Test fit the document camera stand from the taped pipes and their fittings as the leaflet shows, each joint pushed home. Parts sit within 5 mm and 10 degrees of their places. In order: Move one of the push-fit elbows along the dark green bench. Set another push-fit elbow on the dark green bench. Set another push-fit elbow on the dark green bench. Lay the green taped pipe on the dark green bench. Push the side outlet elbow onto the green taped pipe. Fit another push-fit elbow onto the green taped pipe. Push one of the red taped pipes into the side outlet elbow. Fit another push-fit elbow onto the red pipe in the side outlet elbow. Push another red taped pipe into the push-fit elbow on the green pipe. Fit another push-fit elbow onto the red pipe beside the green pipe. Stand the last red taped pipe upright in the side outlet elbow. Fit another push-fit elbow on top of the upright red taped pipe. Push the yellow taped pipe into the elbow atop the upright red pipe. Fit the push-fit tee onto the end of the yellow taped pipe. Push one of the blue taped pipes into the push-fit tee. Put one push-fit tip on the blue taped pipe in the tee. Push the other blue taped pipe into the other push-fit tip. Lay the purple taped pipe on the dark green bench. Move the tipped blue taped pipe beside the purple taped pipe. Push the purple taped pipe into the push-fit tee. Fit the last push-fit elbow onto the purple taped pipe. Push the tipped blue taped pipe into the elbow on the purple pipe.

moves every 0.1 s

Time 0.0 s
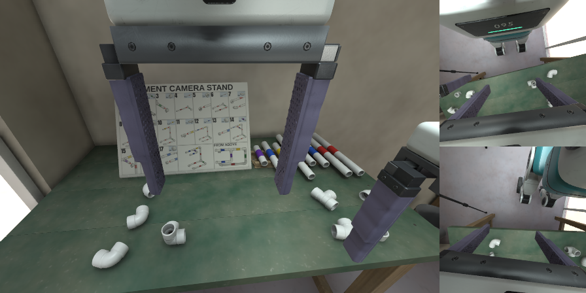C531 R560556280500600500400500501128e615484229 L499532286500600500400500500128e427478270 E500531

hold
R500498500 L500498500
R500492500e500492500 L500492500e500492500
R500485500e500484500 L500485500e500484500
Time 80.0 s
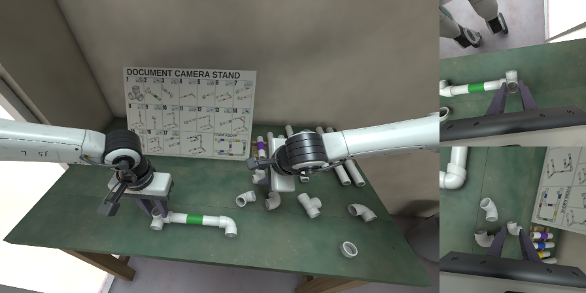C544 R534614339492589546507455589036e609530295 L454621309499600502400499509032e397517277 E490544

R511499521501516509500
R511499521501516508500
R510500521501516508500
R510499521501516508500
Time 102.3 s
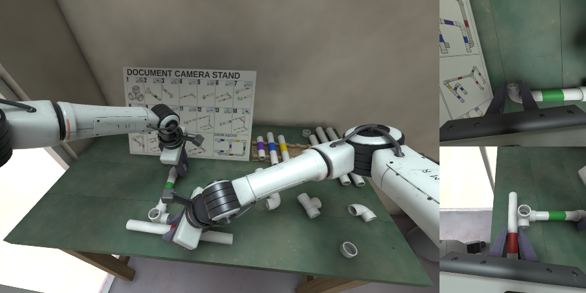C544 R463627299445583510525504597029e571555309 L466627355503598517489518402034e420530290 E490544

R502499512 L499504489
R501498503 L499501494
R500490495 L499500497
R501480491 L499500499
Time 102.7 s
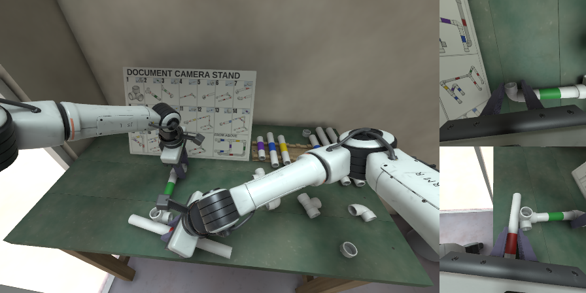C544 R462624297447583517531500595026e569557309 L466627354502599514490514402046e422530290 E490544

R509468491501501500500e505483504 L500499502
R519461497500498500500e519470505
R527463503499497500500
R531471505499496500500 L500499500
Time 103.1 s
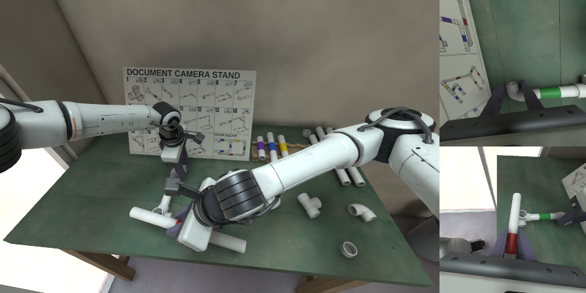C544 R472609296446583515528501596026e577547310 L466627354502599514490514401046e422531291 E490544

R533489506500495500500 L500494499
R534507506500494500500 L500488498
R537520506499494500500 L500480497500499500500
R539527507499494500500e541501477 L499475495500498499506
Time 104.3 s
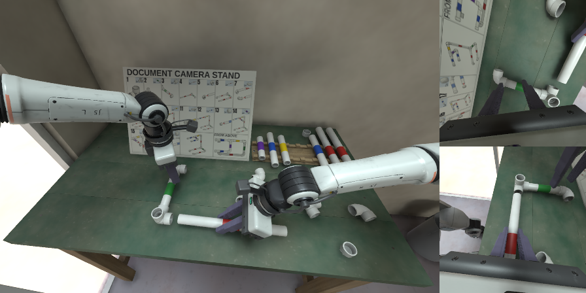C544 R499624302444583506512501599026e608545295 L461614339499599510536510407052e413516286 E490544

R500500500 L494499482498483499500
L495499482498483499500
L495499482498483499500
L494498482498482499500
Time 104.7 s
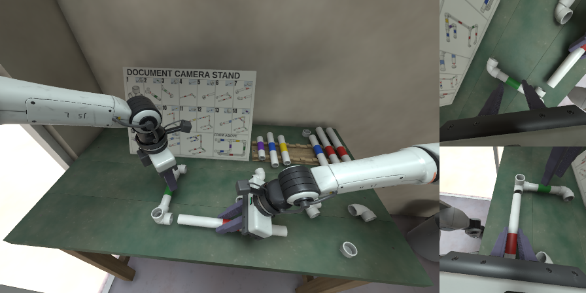C544 R499624302444583506512501599026e608545295 L459614331499600508560507420052e409513283 E490544

L494498482498482499500
L495498482498483499500e495490494
L495498482498483499500
L495498482498483499500e491497494
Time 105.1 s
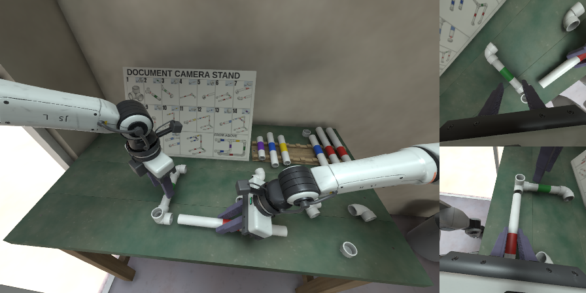C544 R499624302444583506512501599026e608545295 L456613323499600505579504439052e406508280 E490544

L495499482498483499500e487503494
L494499483498483499500e488501493
L495498483498482499500e491497493
L495498482499482500500
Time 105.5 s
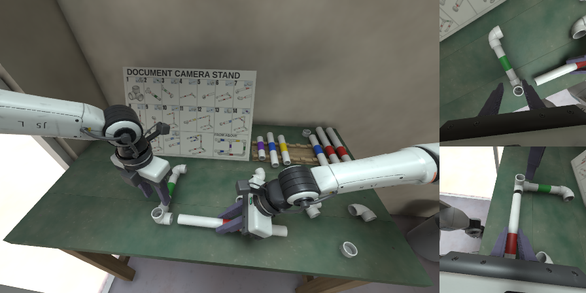C544 R499624302445583506512501599026e608545295 L454612316499600502593502463052e401508277 E490544

L495498482499483500500
L495498483498484499500e488501492
L496499487498487499500e486506493
L497500491499491499500e492505496
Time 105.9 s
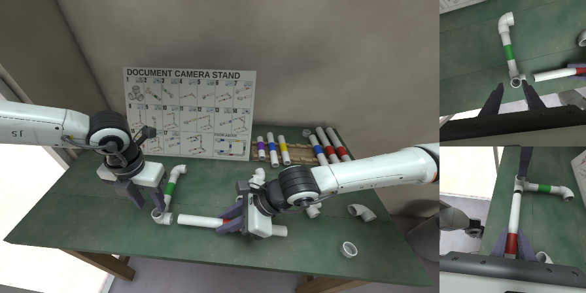C544 R499624302445583506512501599026e608545295 L452611309500600500599500484052e396508274 E490544

L499500495499495500500e496502498
hold
L500500500500500500500
hold
hold
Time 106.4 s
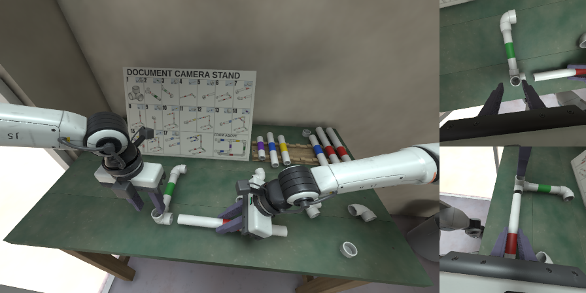C544 R499624302445583506512501599026e608545295 L452611308500600500599500487052e395509273 E490544

hold
hold
L501505500500499500500
L503512500500498500500
L505519500500497500500
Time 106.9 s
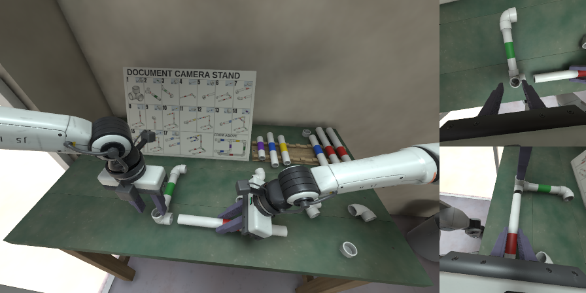C544 R499624302445583506512501599026e608545295 L452614308500600500599500488052e396510274 E490544

L506522500500497500500
L503517500
L501510499
L500504500
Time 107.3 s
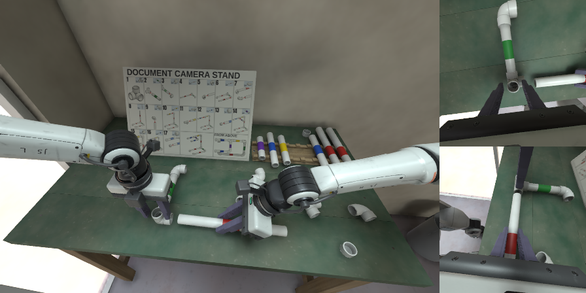C544 R499624302445583506512501599026e608545295 L454621308500600500600500491052e398514277 E490544

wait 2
L500500500500500500460
L500500500500500500460
L500500500500500500460
hold
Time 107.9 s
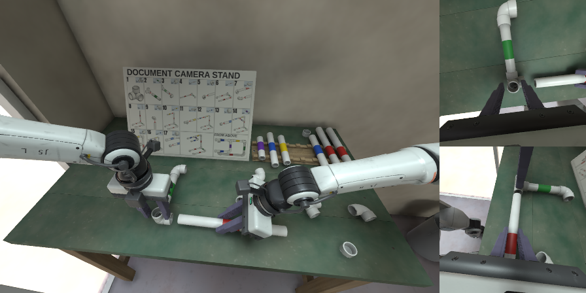C544 R499624302445583506512501599026e608545295 L454622308500600500600500491048e398514277 E490544

L500500499500500500463
hold
hold
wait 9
R499500500 L500499499
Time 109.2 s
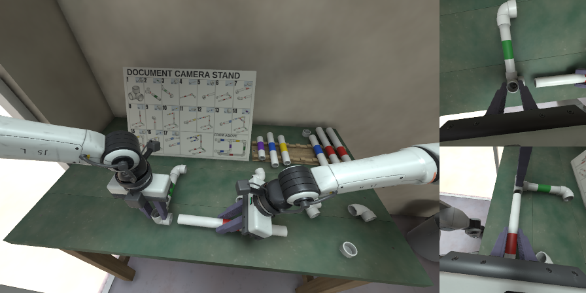C544 R499624302445583506512501599026e608545295 L454622308500600500600500491032e398514277 E490544

R495503499500498500500 L500498497
R491506498500497500500 L500498496
R491506498500498500500 L500497496
R493504500 L499497496501501500500e495502497
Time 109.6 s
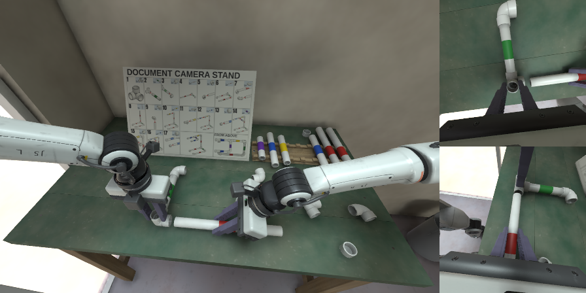C544 R496626301444583504509501600026e605547297 L454621306500600500600500491032e398513277 E490544

L500497497e494504497
L500498498501500500500e493506497
Le495505498
hold
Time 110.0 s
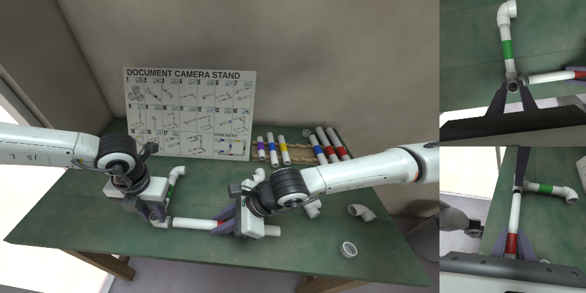C544 R495626302444583504509501600026e604547297 L454620305500600501600500490032e395516276 E490544

hold
hold
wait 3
R497501499
R494501499500500501500
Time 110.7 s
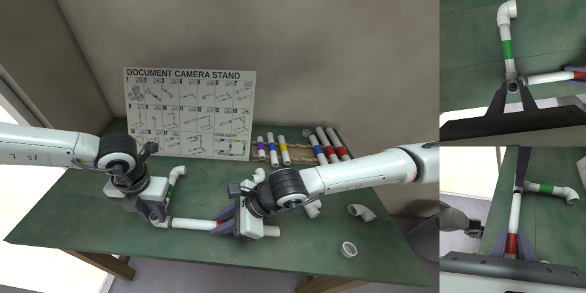C544 R494627301444583504509501600026e604547298 L454620305500600501600500490032e395516276 E490544

R492501500
R491500501
R491500501
R491500501
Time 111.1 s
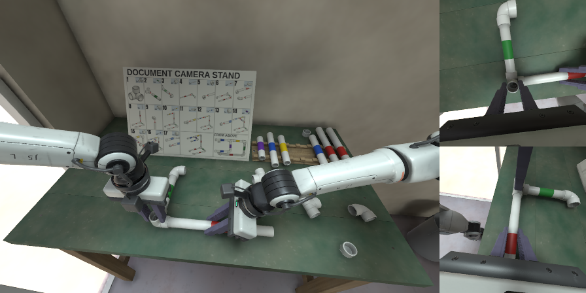C544 R491627302444582504510501600026e601549299 L454620305500600501600500490032e395516276 E490544

R493500500
R495499500
Re496497503
hold
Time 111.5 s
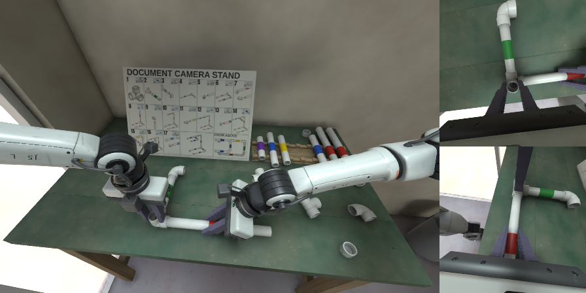C544 R489627302444583504510501600026e599549300 L453620305499600501600501491032e395516276 E490544

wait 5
R498500500500500500514
hold
hold
hold
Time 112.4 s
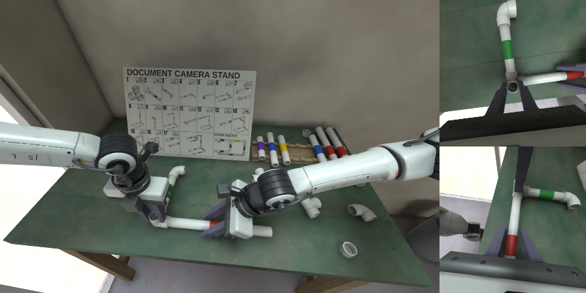C544 R489627302443582504510501600040e599549301 L454620305499600501600501491032e395516276 E490544

R500500500
hold
R502497500
R504493499
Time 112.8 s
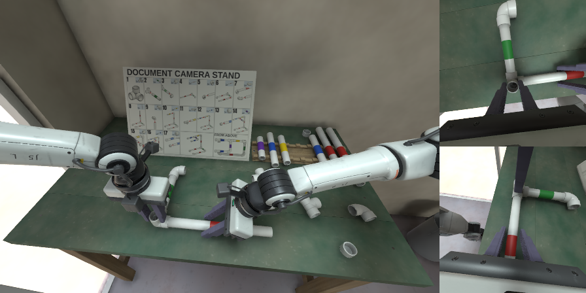C544 R489626302444583504510501600040e599549301 L454620305499600501600501490032e396516276 E490544

R509487499
R515480500
R518476503500499498500
R519477508500498494500
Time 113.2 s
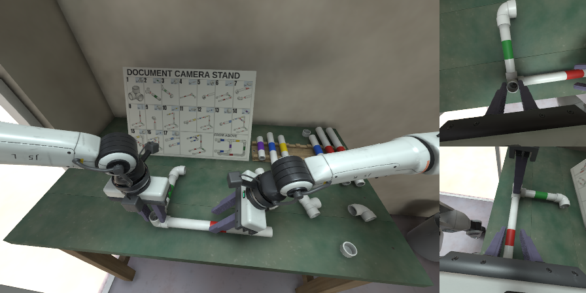C544 R496617303446584504509501600040e605543298 L454620305499600501600501490032e395516276 E490544

R519480514500497489506
R518483521501496485500e489473510
R518487524501495483500e482475512
R518492525501495482500e479479513
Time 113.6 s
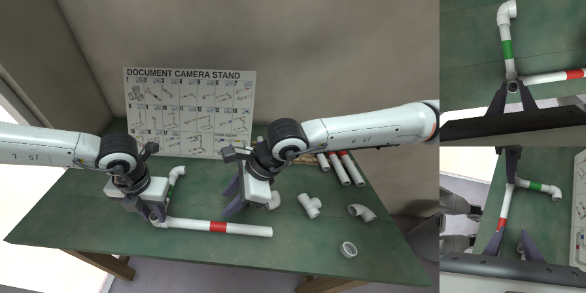C544 R504610312466594502502498600046e602532301 L454620305499600501600501491032e396515276 E490544

R518497526501495482500e477485513
R519502526501496482500e476487512
R519507526501496483500
R519509526501495482500
